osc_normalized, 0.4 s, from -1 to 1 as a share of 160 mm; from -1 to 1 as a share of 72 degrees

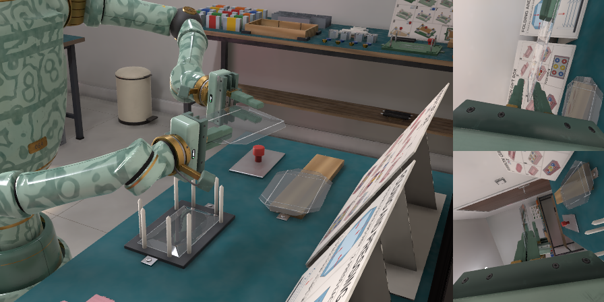R 618 -1 210, 31 95 0, -8 2 -100, 0. L 631 130 213, 94 -33 -8, -8 2 -100, 20. Base. Camera 983 -849 583, -36 84 -41, 92 40 2

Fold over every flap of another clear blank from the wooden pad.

[0.000, 0.000, 0.000, 0.000, 0.000, 0.000, 0.99, -0.210, -0.035, 0.023, 0.003, 0.001, 0.001, 0.64, 0.000, 0.000, 0.000]
